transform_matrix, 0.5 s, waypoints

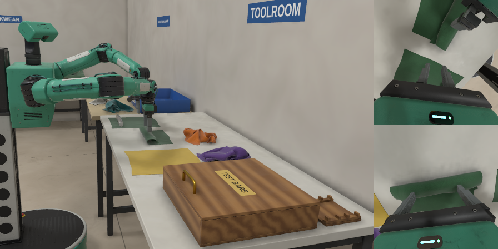R 601 -204 909, 1 0 -100, 6 100 1, 110. L 604 -32 954, 1 0 -100, -96 -27 0, 31. Base. Camera 200 -1978 1378, 32 92 -24, 95 -32 4
right matrix: -0.998 0.056 0.010 0.601 0.056 0.998 0.005 -0.204 -0.010 0.005 -1.000 0.909; gripper: 0.110
left matrix: 0.271 -0.963 0.005 0.604 -0.963 -0.271 -0.004 -0.032 0.005 -0.004 -1.000 0.954; gripper: 0.031
base: 0.000 0.000 0.000

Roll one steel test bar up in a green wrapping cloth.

right matrix: -0.998 0.055 0.007 0.579 0.055 0.998 0.005 -0.202 -0.007 0.005 -1.000 0.902
left matrix: 0.271 -0.963 0.005 0.604 -0.963 -0.271 -0.004 -0.033 0.005 -0.004 -1.000 0.953
